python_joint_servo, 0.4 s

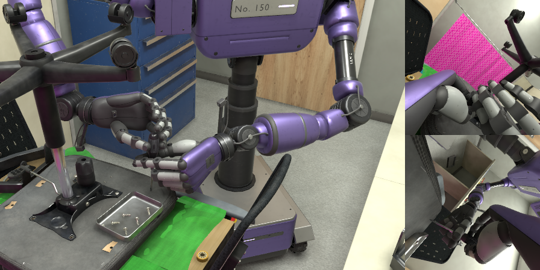R joints 2 114 -55 127 -125 -63 98, 544 -505 901, 97 25 0, -25 97 1, 25, tips 26 58 217, 36 107 220, 7 112 220, -22 101 213, -48 105 191. L joints 56 -8 -82 80 13 -14 119, 544 -539 838, -38 -91 -14, -92 38 1, 0, tips 27 -68 217, 30 -91 220, 11 -78 110, -18 -75 98, -39 -73 89. Torso joints 329. Camera 1647 -705 1605, -81 26 -52, 29 96 2
right.servo_j([0.041, 1.989, -0.953, 2.218, -2.188, -1.094, 1.710])
right.gripper.move(0.025)
right.move_thumb(0.026, 0.058, 0.217)
right.move_index(0.036, 0.107, 0.220)
right.move_middle(0.007, 0.112, 0.220)
right.move_ring(-0.022, 0.101, 0.213)
right.move_little(-0.048, 0.105, 0.191)
left.servo_j([0.979, -0.138, -1.427, 1.396, 0.229, -0.239, 2.085])
left.gripper.move(0.000)
left.move_thumb(0.027, -0.068, 0.217)
left.move_index(0.030, -0.091, 0.220)
left.move_middle(0.011, -0.078, 0.110)
left.move_ring(-0.018, -0.075, 0.098)
left.move_little(-0.039, -0.073, 0.089)
torso.move(0.329)

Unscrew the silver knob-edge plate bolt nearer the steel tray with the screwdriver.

right.servo_j([0.041, 1.990, -0.953, 2.208, -2.186, -1.095, 1.714])
right.gripper.move(0.011)
right.move_thumb(0.029, 0.081, 0.210)
right.move_index(0.035, 0.084, 0.213)
right.move_middle(0.008, 0.101, 0.216)
left.servo_j([0.961, -0.133, -1.412, 1.410, 0.209, -0.250, 2.079])
left.move_thumb(0.029, -0.085, 0.212)
left.move_index(0.032, -0.075, 0.215)
left.move_ring(-0.017, -0.075, 0.098)
left.move_little(-0.038, -0.073, 0.089)
